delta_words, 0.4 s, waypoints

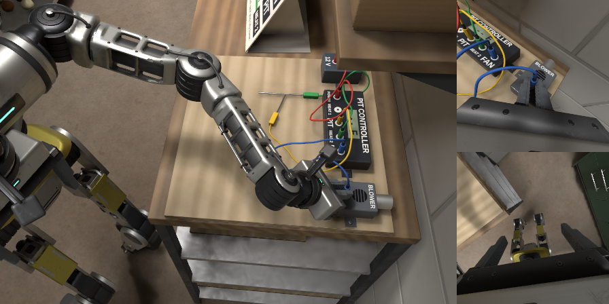R -275 474 217, 0 100 0, -45 0 -89, 110. L 208 728 380, 72 63 30, 39 0 -92, 12. Base. Camera 1667, -4 83 55, 100 4 0

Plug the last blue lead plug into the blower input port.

R right 1 tipaway 0 L down 19 tipleft 1 close 12 B500500500
